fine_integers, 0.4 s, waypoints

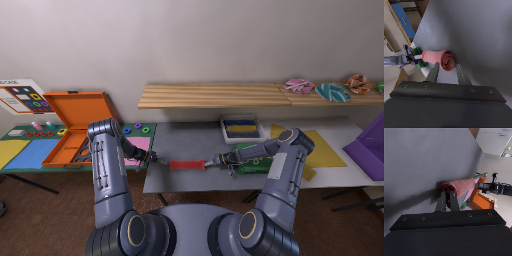R 446 -96 39, 3 82 -58, -35 55 76, 9. L 452 187 52, -3 -82 -57, 39 52 -76, 42. Base. Head 0 48. Camera 53 0 844, 67 0 -74, 0 -100 0
44552,-9583,3950,-4552,25906,13360,921,45216,18716,5224,5538,25956,-13619,4221,0,0,0,19,8368

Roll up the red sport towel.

44589,-9642,3861,-4615,25870,13289,1398,45205,19482,6192,5657,25938,-13563,4221,8,-18,0,45,8361
